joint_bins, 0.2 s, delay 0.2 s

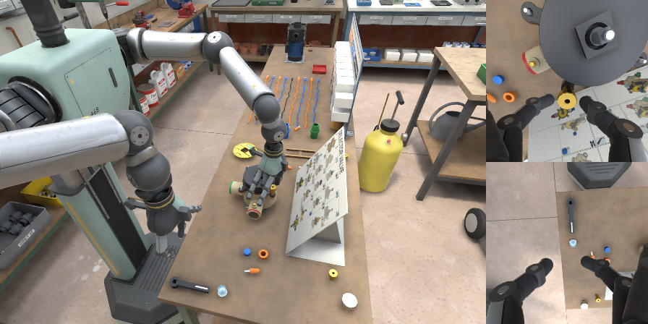R joints 123 56 -123 121 -77 13 60, 453 -299 291, 1 0 -100, -1 100 0, 36, tips 0 -28 145, 23 99 133, 0 26 147, -23 101 131. L joints 94 4 -118 60 -67 17 29, 635 56 158, 1 -1 -100, 49 87 0, 32, tips 0 26 145, 23 -100 131, 0 -24 147, -23 -101 131. Torso joints 819. Base. Camera 722 -619 857, -21 73 -65, 97 23 -5

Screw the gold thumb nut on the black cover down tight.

128 128 128 128 128 128 128 73 128 128 128 128 128 128 128 128 128 128 128 128 124 129 139 125 120 120 202 65 128 128 128 128 127 127 128 128 128 128 128 128 127 128 128 128
